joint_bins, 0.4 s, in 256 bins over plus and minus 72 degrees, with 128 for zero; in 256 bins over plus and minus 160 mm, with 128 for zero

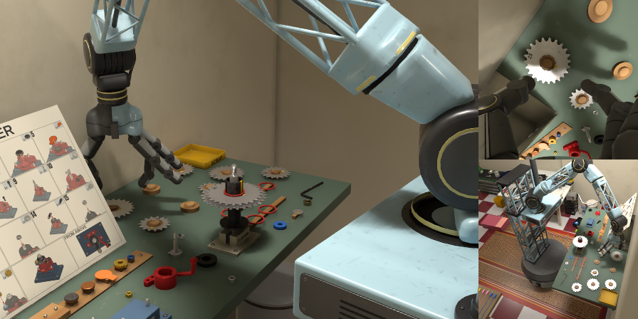R joints -25 49 -36 94 34 46 105, 790 -13 85, 4 -5 -100, -64 -77 1, 73, tips 0 -49 176, 30 125 157, 0 47 178, -30 118 163. Torso joints 511. Camera -206 791 618, 60 -72 -36, -77 -64 0

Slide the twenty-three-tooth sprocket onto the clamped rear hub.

130 133 130 123 130 128 129 122 128 128 128 128 128 128 128 128 128 128 130 126 128
